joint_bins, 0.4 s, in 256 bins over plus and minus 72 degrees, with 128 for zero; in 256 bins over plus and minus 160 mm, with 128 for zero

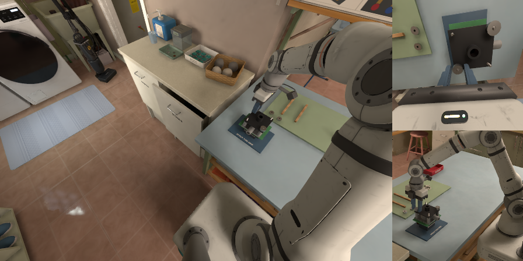R joints -35 22 103 0 55 127, 480 291 130, 0 0 -100, -100 4 0, 31. Torso joints 489. Base. Camera -26 198 626, 38 37 -85, 69 -72 0

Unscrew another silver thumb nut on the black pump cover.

128 128 128 128 128 185 49 128 128 128 128
